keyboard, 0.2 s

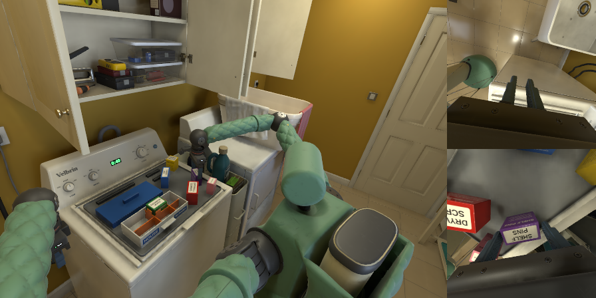R -76 710 1011, 0 100 0, -46 1 89, 81. L -416 638 415, 0 100 0, -83 0 56, 20. Base. Camera 785, 5 48 88, 99 -10 0

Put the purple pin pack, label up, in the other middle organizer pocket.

R> d1 f1
